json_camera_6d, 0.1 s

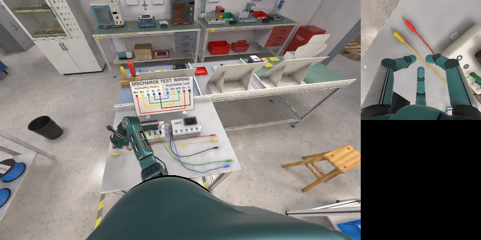R -332 156 772, -15 53 84, 90 -27 34, 25, tips 0 -21 153, 18 11 153, -18 10 153. Base. Camera 791, 0 -61 -79
{"arm": {"position": [-0.332, 0.156, 0.772], "rotation": [-0.405, -0.805, 0.434, 0.902, -0.273, 0.336], "gripper": 0.025, "thumb": [0.000, -0.021, 0.153], "index": [0.018, 0.011, 0.153], "middle": [-0.018, 0.010, 0.153]}, "base": [0.000, 0.000, 0.000]}

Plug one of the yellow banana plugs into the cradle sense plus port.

{"arm": {"position": [-0.343, 0.164, 0.775], "rotation": [-0.324, -0.816, 0.479, 0.905, -0.120, 0.408], "gripper": 0.025, "thumb": [0.000, -0.021, 0.153], "index": [0.019, 0.011, 0.153], "middle": [-0.018, 0.010, 0.153]}, "base": [0.000, 0.000, 0.000]}
